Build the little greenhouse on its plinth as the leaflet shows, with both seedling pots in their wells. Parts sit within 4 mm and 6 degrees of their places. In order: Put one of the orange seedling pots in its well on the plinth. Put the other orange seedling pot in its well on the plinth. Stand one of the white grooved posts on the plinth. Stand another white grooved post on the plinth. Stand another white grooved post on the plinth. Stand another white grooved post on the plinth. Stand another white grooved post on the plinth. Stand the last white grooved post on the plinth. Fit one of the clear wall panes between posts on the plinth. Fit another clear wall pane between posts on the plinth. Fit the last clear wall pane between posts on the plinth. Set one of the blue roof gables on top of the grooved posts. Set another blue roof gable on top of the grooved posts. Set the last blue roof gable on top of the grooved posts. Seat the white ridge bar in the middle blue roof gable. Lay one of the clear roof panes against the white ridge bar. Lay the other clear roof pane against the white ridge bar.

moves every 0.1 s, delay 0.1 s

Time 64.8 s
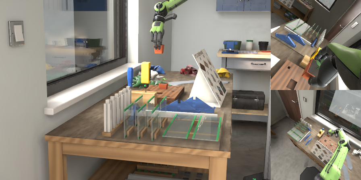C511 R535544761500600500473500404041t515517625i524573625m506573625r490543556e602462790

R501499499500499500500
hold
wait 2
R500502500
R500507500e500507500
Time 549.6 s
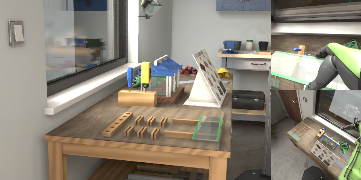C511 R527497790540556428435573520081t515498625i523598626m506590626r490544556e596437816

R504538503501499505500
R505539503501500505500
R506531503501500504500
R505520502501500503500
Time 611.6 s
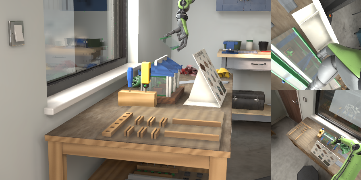C511 R556540782430568477572567479088t514493624i523599626m506592626r490543556e616434806

hold
R501501500
R501507500e501508501
R500515499e501516501
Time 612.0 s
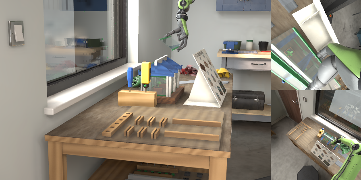C511 R556541782430568478572567479088t514493624i523599626m506592626r490543556e615434805

R499522499e500522500
R499526500e499524498
R500528500e498525498
R500525499e499523499
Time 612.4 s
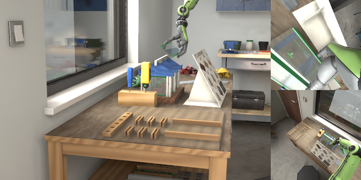C511 R556552782430568478572567480088t514493624i523599626m506592626r490543556e615446805

R500523499e500522500
R500521499e500521501
R500518500e502520503
R500510500e502513503
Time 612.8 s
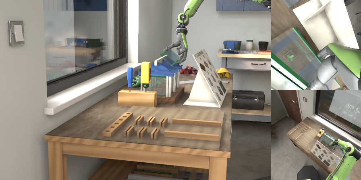C511 R556562782430568478572567479088t514493624i523599626m506592626r490543556e615455805

hold
hold
hold
hold
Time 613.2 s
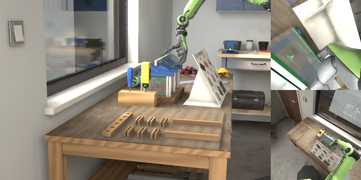C511 R556562782430568477572567479088t514493624i523599626m506592626r490543556e616456805

hold
R501502500500500501500
R502504500
R502503500500500501500
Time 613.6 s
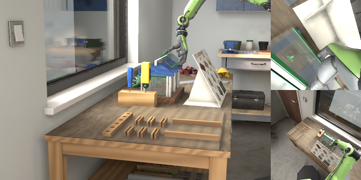C511 R556563782430568478571567479088t514493624i523599626m506592626r490543556e616456805

hold
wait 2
R500499500
R500498500499501500500
hold
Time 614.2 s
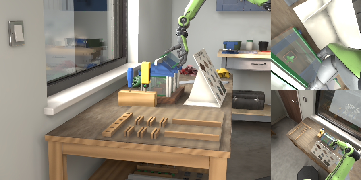C511 R556563782429567478571567479088t514493624i523599626m506592626r490543556e616456806

R500499500
hold
Rt502521503m500493500
R500500500
R500504500e500505500
R500512500e500513500
